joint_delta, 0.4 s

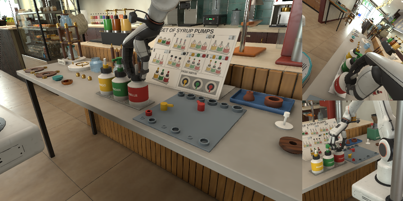R joints 25 27 97 14 83 -144, 571 -99 121, -1 0 -100, 22 98 -1, 41, tips 21 36 176, 34 99 178, 9 99 178, -14 57 85, -30 57 77. Torso joints 478. Base. Camera 19 -576 338, 73 55 -41, 59 -81 -4

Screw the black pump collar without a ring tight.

R496350715757119883485t501513497i499494499m500493498r499502496l500501496 B500500500
